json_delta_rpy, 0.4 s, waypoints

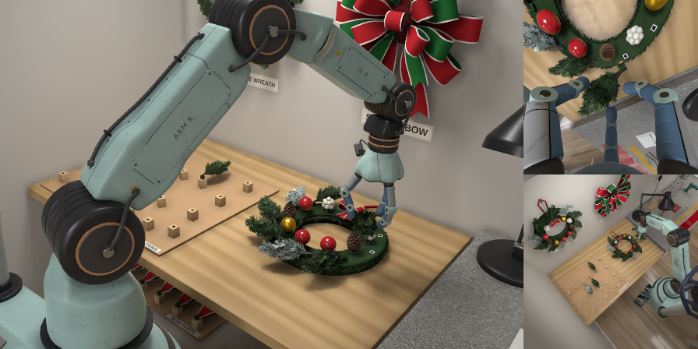R 522 -207 147, -4 -2 -100, 41 -91 0, 52, tips 0 -43 147, 25 15 145, -25 16 145. Base. Camera -390 -560 690, 74 52 -43, 59 -81 3

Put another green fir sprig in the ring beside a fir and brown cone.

{"arm": {"position": {"x": 0.9, "y": 0.1, "z": -0.3}, "grip": 0.26, "thumb": {"thumb_x": 0.0, "thumb_y": 26.1, "thumb_z": -7.9}, "index": {"index_x": -1.7, "index_y": -15.9, "index_z": -3.9}, "middle": {"middle_x": 3.9, "middle_y": -17.0, "middle_z": -4.2}}, "base": {"forward": -0.5, "left": -11.5, "turn_left": 0.0}}
